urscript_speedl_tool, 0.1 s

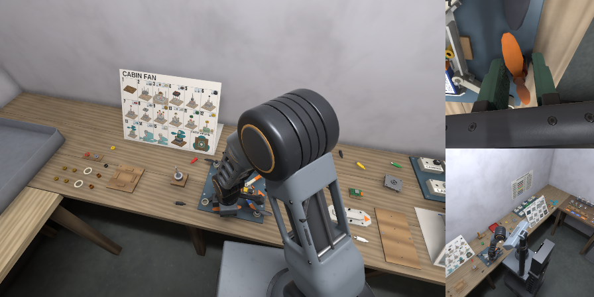R 14 711 293, 0 100 0, 8 0 -100, 30. Base. Head 8 52. Camera 748, 0 79 62, 100 0 0

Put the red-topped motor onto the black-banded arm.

speedl(in_tool([0.000, 0.000, 0.000, 0.00, 0.00, 0.00]), a=5)
rq_move(215)
set_base([0.000, 0.000, 0.00])
set_head([0.00, 0.00])
